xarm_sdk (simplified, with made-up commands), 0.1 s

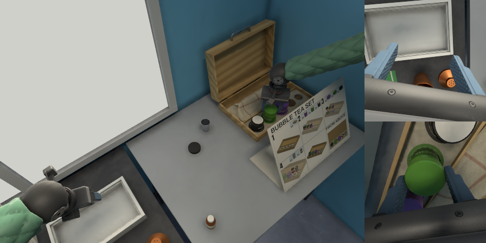R 795 -338 90, 0 0 -100, 55 83 0, 58. L 546 460 283, 35 0 -94, -1 -100 0, 81. Base. Camera 198 187 955, 61 -11 -78, -30 -95 -10
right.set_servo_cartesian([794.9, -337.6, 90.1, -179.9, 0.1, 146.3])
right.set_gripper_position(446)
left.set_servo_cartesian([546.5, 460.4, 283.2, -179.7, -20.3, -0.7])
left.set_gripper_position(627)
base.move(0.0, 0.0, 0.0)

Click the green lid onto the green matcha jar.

right.set_servo_cartesian([794.5, -338.1, 85.0, -179.9, 0.1, 146.3])
right.set_gripper_position(371)
